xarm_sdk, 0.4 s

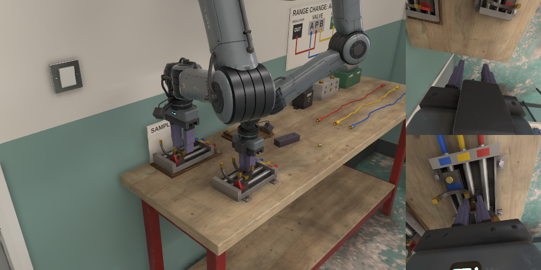R 146 -41 51, 0 1 -100, -100 -1 0, 18. L 200 182 205, 0 0 -100, -100 0 0, 42. Base. Camera -528 760 692, 67 -60 -44, -68 -73 -3
right.set_servo_cartesian([146.3, -41.2, 51.1, 179.7, 0.6, -89.7])
right.set_gripper_position(158)
left.set_servo_cartesian([200.3, 181.8, 205.2, -179.8, -0.2, -89.9])
left.set_gripper_position(379)
base.move(0.0, 0.0, 0.0)

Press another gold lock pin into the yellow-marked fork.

right.set_servo_cartesian([146.4, -41.1, 62.6, 179.9, 0.1, -89.7])
left.set_servo_cartesian([200.4, 182.0, 205.2, -179.8, -0.2, -89.9])
base.move(0.0, 0.1, 0.0)
